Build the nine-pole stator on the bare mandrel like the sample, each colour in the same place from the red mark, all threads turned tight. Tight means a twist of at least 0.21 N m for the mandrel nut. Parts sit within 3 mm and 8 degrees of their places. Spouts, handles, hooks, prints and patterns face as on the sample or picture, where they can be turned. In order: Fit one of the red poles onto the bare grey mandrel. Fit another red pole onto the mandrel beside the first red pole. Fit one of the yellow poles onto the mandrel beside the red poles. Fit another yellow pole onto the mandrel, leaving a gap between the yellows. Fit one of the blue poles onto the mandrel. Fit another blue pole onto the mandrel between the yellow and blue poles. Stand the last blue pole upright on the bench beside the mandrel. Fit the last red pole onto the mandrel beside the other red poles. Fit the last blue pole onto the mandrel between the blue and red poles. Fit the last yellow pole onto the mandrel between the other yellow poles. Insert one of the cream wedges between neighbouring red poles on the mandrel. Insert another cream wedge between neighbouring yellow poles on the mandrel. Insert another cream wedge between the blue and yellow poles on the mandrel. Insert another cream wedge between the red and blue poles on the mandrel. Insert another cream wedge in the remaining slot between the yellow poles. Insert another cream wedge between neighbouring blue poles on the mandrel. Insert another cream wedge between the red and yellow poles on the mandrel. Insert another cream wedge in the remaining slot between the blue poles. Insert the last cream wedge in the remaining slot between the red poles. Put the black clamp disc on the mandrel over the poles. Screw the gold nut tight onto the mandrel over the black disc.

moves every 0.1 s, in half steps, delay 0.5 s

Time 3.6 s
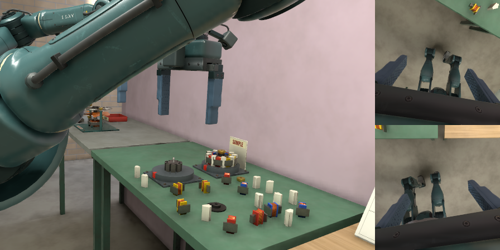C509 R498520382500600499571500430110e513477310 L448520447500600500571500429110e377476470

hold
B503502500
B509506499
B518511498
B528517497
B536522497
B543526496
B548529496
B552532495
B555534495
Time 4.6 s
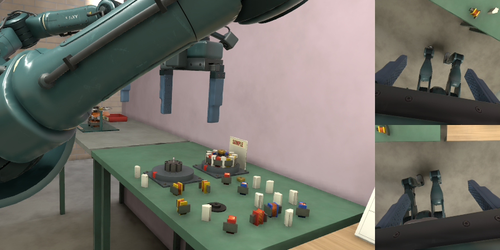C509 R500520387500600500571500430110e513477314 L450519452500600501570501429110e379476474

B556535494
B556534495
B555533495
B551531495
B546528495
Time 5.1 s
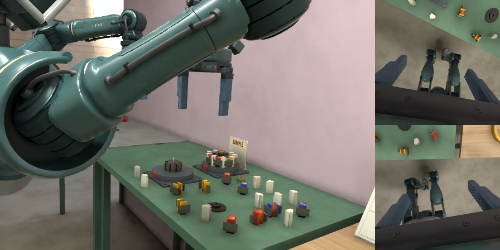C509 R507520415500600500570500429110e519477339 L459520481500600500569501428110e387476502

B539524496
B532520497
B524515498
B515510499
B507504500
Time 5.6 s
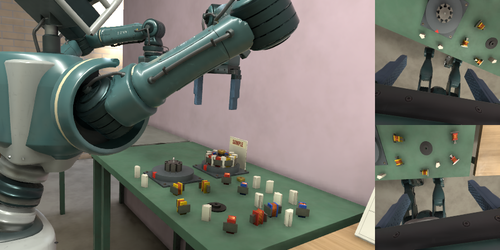C509 R517520447500600499569500427110e527477371 L469520514500600500568500426110e398476536

hold
hold
hold
hold
R504498485500506500460
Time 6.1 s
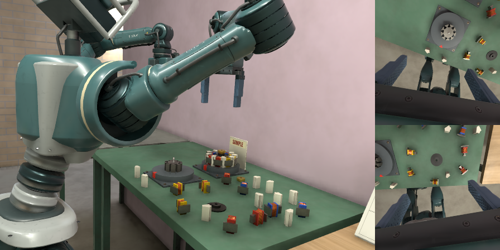C509 R521520462500600499568500427110e532477389 L474520530500600500567500426110e404476555

R509496464500512500460
R515500438500522500460
R521510417500530500460
R523538411500538500460
R523568414500542500460
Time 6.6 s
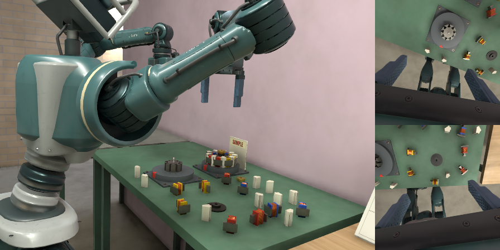C509 R521520461500600499568500426110e532477389 L474520529500600500567500426110e405476555

R518592431498544501461e488580430
R513608449498544501500
R508616465500542500500
R505620475500542500500
R505620482499542498500
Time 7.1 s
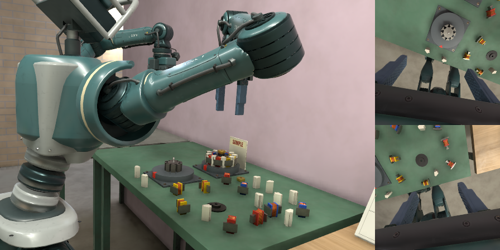C509 R526525442500600500545500411070e531488372 L474520529500600500567500426110e405476555

R504620488499542498500
R502614492500540500500
R501602494500536500500
R501578497502528499500
R501554497502516499500
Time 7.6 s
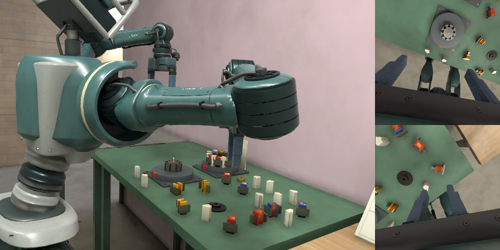C509 R529556431499600500505500400035e528510357 L474520529500600500567500426110e405476555

R500528500500508500500
hold
hold
hold
hold
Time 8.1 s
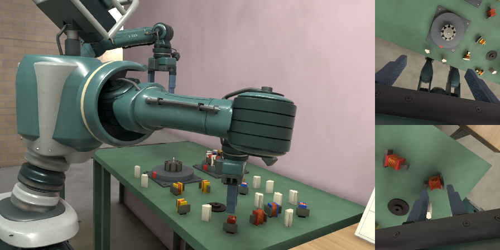C509 R530583429500600500473500404035e526517355 L474520529500600500567500426110e405476555

R502504503
R506510508
R505512507
R501514502
R500514500
R500512500
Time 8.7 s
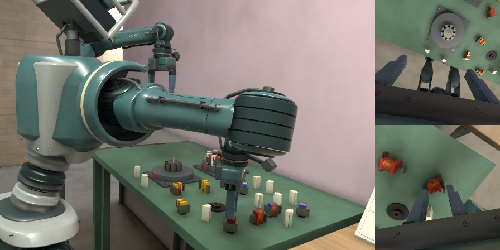C509 R530585430500600500471500404035e527517356 L474520529500600500567500426110e405476555

R500506500
R500502500
hold
R500500500499500498465
hold
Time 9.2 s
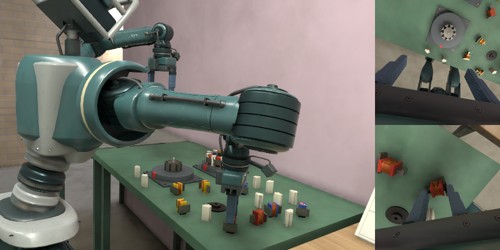C509 R530588431500600500471500404035e528516358 L474520529500600500567500426110e405476555

hold
hold
hold
hold
hold
hold
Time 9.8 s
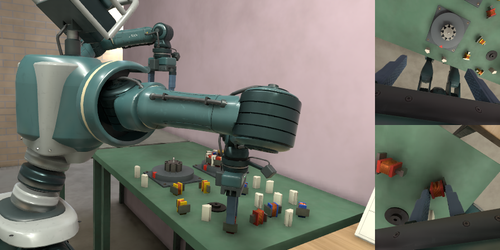C509 R530589431500600499471500404025e529515358 L474520529500600500567500426110e405476555

R498482501 L492498510500498500500
R497462507e495508493 L483496521500496500500e491504504
R488444525e508496511 L469498536500492500500e464508511
R475436544501500502500e526474538 L458500551500488500500
R462436575 L446500566500484500500
R450452593 L440502575500482500500
R444468605 L437508581500482500500
R440478610 L435514579500482500500e429532510
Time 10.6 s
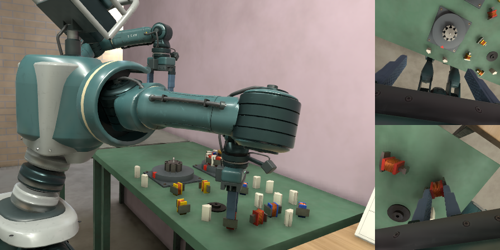C509 R530585431501600500471500404023e528516358 L473519531499600500568501427110e403476556

R440488610500502500500e524456647 L437524578500482500500e434532507
R440494610e509464647 L438534575500482500500e440538505
R441498612e496476642 L444550570500482500500e445542504
R441500612e484486635 L451562563500480500500
R443500610503500501500e471494630 L456574552501480502500
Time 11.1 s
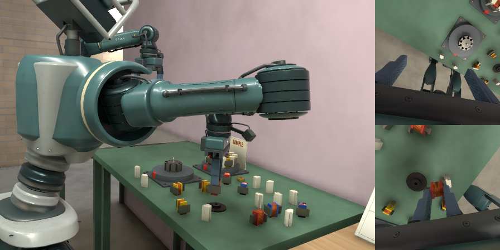C509 R519571451500600500471500404023e540505381 L458520550500600500578500438110e386483561

R443502610e462500621 L464584542501482502500
R444502609e453506615 L474592533500482500500
R446504608502500499500e448506604 L481596525500482500500
R451506595 L487592516500484500500
R462508578 L492584510502484499500
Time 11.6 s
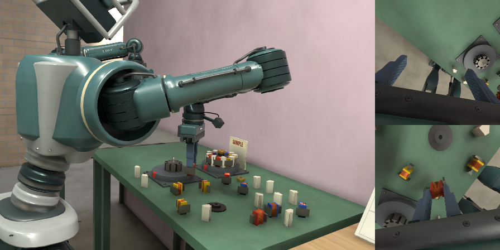C509 R502569482500600499470499405023e542496421 L443531570500600500588499453110e369494562

R480516548 L496568505502486499500
R495522521 L498552501500490500500
R502516506 L500528500
R503504501
hold
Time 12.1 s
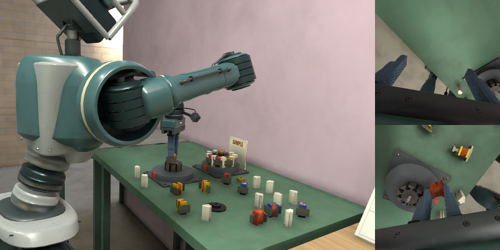C509 R486570510500600499470499405023e529497451 L436556578500600499595500468110e362504562

hold
hold
hold
hold
R502500499
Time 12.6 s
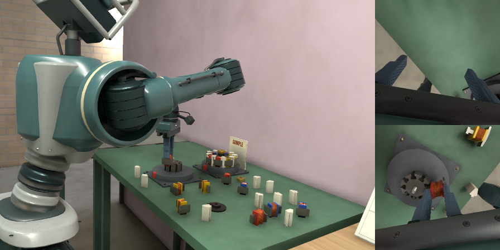C509 R483574517500600500470500405023e525501457 L435568579500600500597500476110e362507562

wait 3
R501502502
R503504505498500501500
R502508503
R501510502
R500514500
R500516500
R500518500
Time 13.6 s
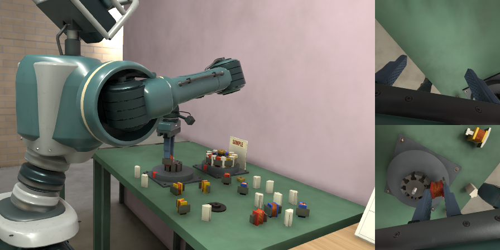C509 R484574516500600500470500405023e525501457 L435568579500600500597500475110e362507562

R500520500
R500518500
R500514500
hold
hold
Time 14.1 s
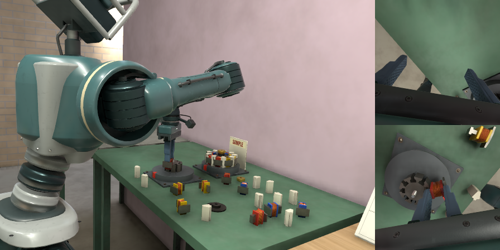C509 R484577517499600499470499405023e525503458 L435568579500600500597500475110e362507562

hold
R500500500500500500512
hold
hold
hold
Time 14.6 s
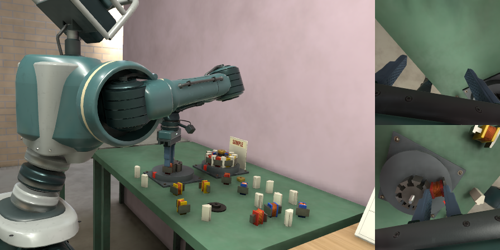C509 R484582517499600499470499405023e525505458 L435568579500600500597500475110e362507562

hold
hold
R500486500
R504474499
R529474499500498500500
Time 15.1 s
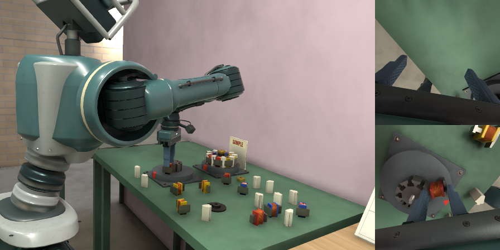C509 R484582517500600499470499405035e525505458 L435568579500600500597500475110e362507562

R559482501
R590488503500496500500
R607494504502494499500
R613498502501494497500
R615502501499494498500
R615506501500494500500
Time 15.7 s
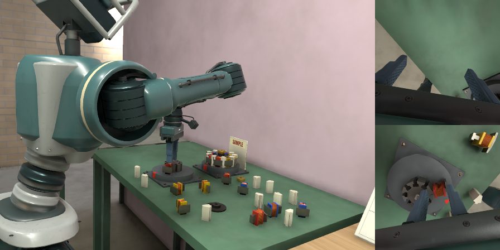C509 R488577517500600499471499404035e526503457 L435568579500600500597500475110e362507562

R610512501502494499500
R596520502
R573530500499496498500
R543532502499496498500
R516530501
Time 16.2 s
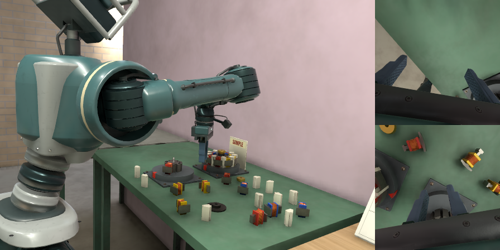C509 R518576518500600499476499403035e534505447 L435568579500600500597500475110e361507562

R504518499
R502506499502500499500
hold
hold
R499504506
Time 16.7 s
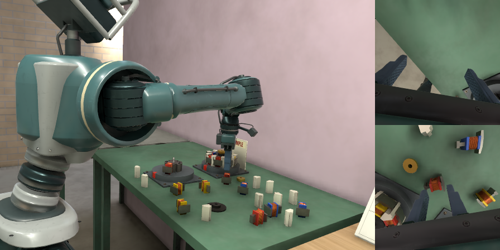C509 R537583518500600500480499402035e536512445 L435568579500600500597500475110e361507562

R497510509500498500500
R496514505
R498514501
R500516500
R500514500
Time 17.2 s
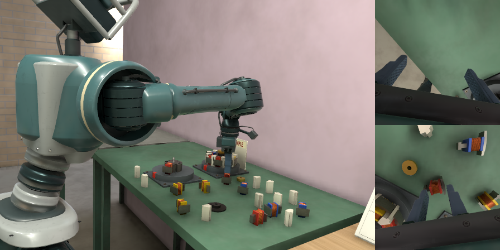C509 R538585518500600500480500402035e536513445 L435568579500600500597500475110e362507562

R500508500
hold
hold
R500500500500500500465
hold
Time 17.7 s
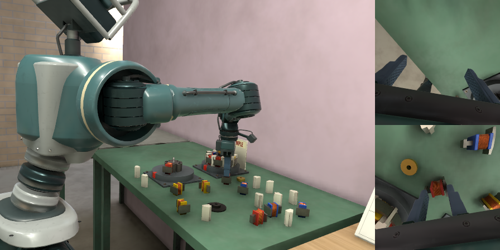C509 R537589519500600500481500402035e535515447 L435568579500600500597500475110e362507562

hold
hold
hold
hold
hold
hold
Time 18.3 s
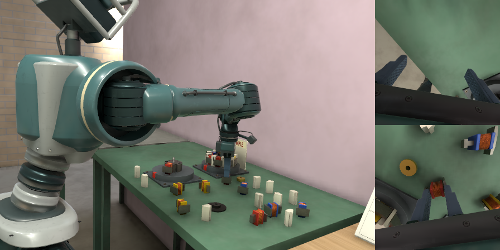C509 R537589519500600500481500402024e535515447 L435568579500600500597500475110e362507562

R500482500500504500500
R497462499500508500500e501474497
R488436501500516500500e499460496
R472420502500524500500e497450495
R445416504501532502500
R416424505501536502500
R394446505500538500500
R382468506500538500500
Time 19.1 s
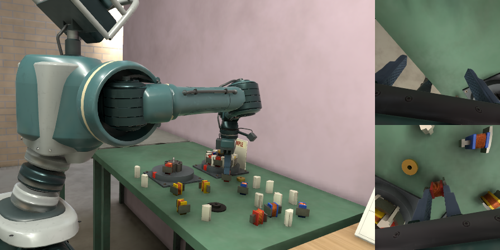C509 R537585519500600500478500403023e535513446 L435568579500600500597500475110e362507562

R378486507501538502500
R378496507501538502500
R376500508501536502500e456478545
R382504506501536502500
R406522505501532502500
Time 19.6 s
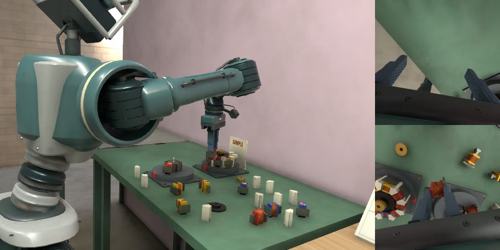C509 R520566520500600500450500413023e533500447 L435568579500600500597500475110e362507562

R433538502501526502500
R467540501498516501500
R491532501500508500500
R500518500
hold
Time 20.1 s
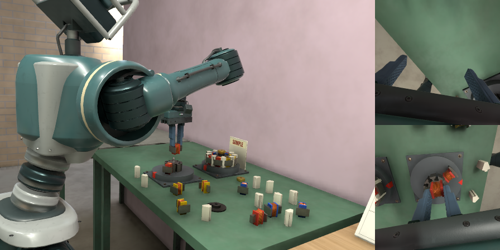C509 R486564522501600500424501436023e522494458 L435568579500600500597500475110e362507562

hold
hold
R501504502497498499500
R501510502496498501500
R500514500
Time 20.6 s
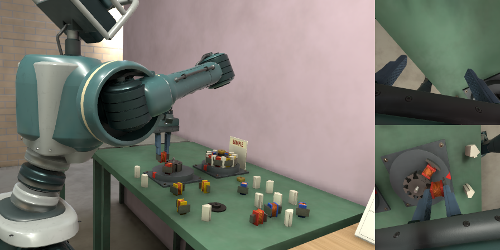C509 R477573522500600500415500447023e518497463 L435568579500600500597500475110e362507562

R500512500
R500512500
R500514500
R500518500
R500522500
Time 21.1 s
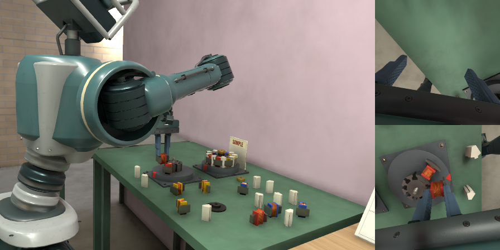C509 R477575522500600498416499446023e518498463 L435568579500600500597500475110e362507562

R500520500
R500514500
hold
hold
hold
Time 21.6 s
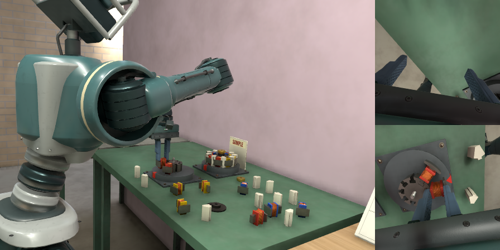C509 R477579522500600498416499446023e518500464 L435568579500600500597500475110e362507562

hold
R500500500500500500512
hold
hold
hold
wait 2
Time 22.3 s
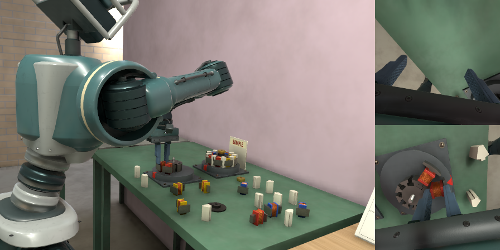C509 R477582522500600498416499446023e518502465 L435568579500600500597500475110e362507562

R500486500
R502474496
R512474475500496500500
R523482450500492500500
R534488423500490500500
R543494407500488500500e554474426
